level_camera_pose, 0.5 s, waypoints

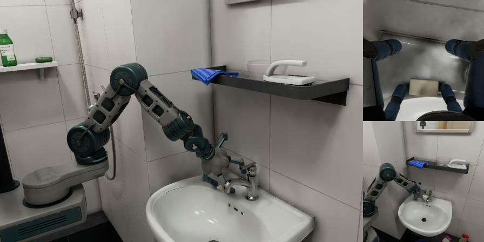R 143 549 1117, 49 77 41, 4 45 -89, 99, tips 0 -59 157, 59 0 158, 0 59 158, -59 0 157. Camera 593, -2 27 96, 100 6 0
R536637529549577541504545411099t500500500i500500500m500500500r500500500

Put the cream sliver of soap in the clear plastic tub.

R535639529549577541505545411065t500521500i481500500m500481500r519500500
